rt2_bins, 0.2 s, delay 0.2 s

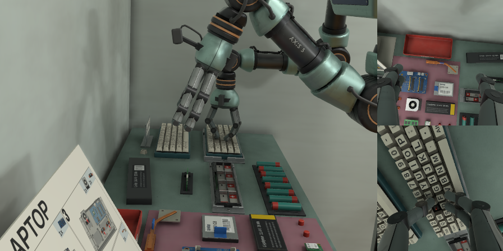R 340 -335 851, -1 0 -100, -93 37 1, 17, tips 0 -18 145, 12 16 147, -12 15 146. L 480 238 1057, 41 0 -91, 0 -100 0, 126, tips 0 75 145, 12 -74 147, -12 -74 147. Base. Camera 505 1089 1255, -4 -97 -26, -100 3 5

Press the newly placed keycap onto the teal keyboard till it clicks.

0 121 129 130 133 141 128 223 128 128 128 128 128 128 128 128 128 128 128 128 128 128 128 0 128 128 128 128 128 128 128 128 128 128 128 128
